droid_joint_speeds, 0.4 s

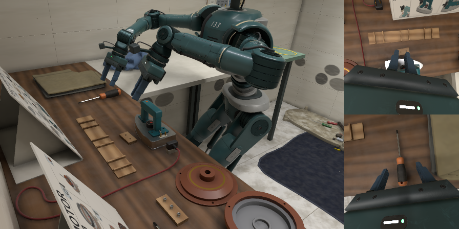R joints 87 34 -95 97 -111 60 39, 556 -77 79, 42 25 -87, 50 -87 -1, 74. L joints 108 76 -98 126 -106 78 58, 451 317 184, 50 5 -86, 10 -99 0, 17. Torso joints 353. Base. Camera 494 1134 558, -17 -86 -48, -98 17 4

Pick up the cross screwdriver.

[-0.05, -0.07, -0.02, -0.07, -0.08, -0.01, 0.10, 0.50, 0.00, 0.00, 0.00, 0.00, 0.00, 0.00, 0.00, 0.85, 0.000, 0.000, 0.000, 0.000]
